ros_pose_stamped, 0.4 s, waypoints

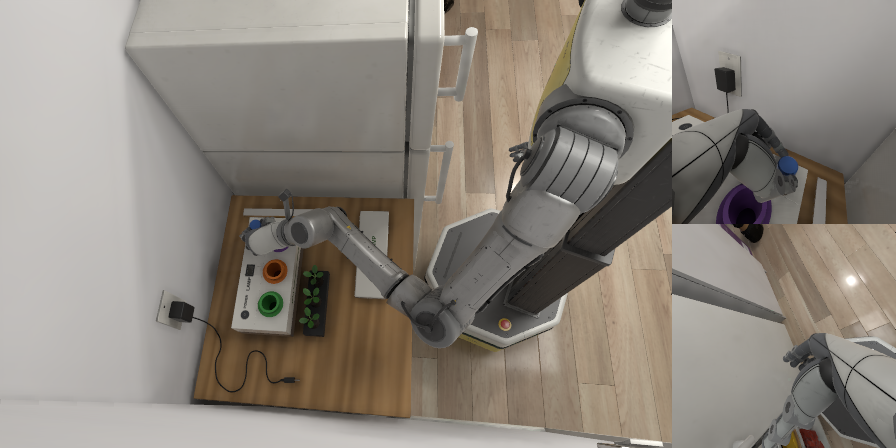R 118 -188 803, 81 51 -29, 7 -58 -81, 104, tips 9 -10 133, 25 112 135, 7 113 135, -11 113 131. L 680 384 1003, 58 -38 -72, -53 -84 1, 16, tips 15 -27 134, 16 -70 135, 7 -48 68, -11 -46 61. Base. Camera 182 645 2046, 27 -30 -92, -90 -41 -13
right_pose: {position: {x: 0.1185, y: -0.1885, z: 0.8031}, orientation: {x: -0.782, y: 0.180, z: -0.422, w: 0.422}}
right_gripper: {position: 0.1037}
right_thumb: {thumb_x: 0.0088, thumb_y: -0.0100, thumb_z: 0.1331}
right_index: {index_x: 0.0249, index_y: 0.1123, index_z: 0.1349}
right_middle: {middle_x: 0.0065, middle_y: 0.1127, middle_z: 0.1353}
right_ring: {ring_x: -0.0114, ring_y: 0.1131, ring_z: 0.1313}
left_pose: {position: {x: 0.6801, y: 0.3843, z: 1.0030}, orientation: {x: 0.891, y: -0.256, z: 0.358, w: 0.110}}
left_gripper: {position: 0.0160}
left_thumb: {thumb_x: 0.0148, thumb_y: -0.0273, thumb_z: 0.1338}
left_index: {index_x: 0.0165, index_y: -0.0705, index_z: 0.1353}
left_middle: {middle_x: 0.0071, middle_y: -0.0484, middle_z: 0.0684}
left_ring: {ring_x: -0.0111, ring_y: -0.0464, ring_z: 0.0610}
base: {forward: 0.0000, left: 0.0000, turn_left: 0.000}

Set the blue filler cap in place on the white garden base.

right_pose: {position: {x: 0.1185, y: -0.1885, z: 0.8031}, orientation: {x: -0.782, y: 0.180, z: -0.422, w: 0.423}}
right_thumb: {thumb_x: 0.0088, thumb_y: -0.0099, thumb_z: 0.1331}
right_index: {index_x: 0.0249, index_y: 0.1122, index_z: 0.1349}
right_middle: {middle_x: 0.0065, middle_y: 0.1127, middle_z: 0.1354}
right_ring: {ring_x: -0.0114, ring_y: 0.1131, ring_z: 0.1314}
left_pose: {position: {x: 0.6798, y: 0.3835, z: 0.9959}, orientation: {x: 0.889, y: -0.259, z: 0.361, w: 0.113}}
left_gripper: {position: 0.0008}
left_thumb: {thumb_x: 0.0138, thumb_y: -0.0353, thumb_z: 0.1327}
left_index: {index_x: 0.0175, index_y: -0.0629, index_z: 0.1334}
left_middle: {middle_x: 0.0071, middle_y: -0.0485, middle_z: 0.0686}
left_ring: {ring_x: -0.0111, ring_y: -0.0464, ring_z: 0.0611}
base: {forward: 0.0000, left: -0.0001, turn_left: -0.001}
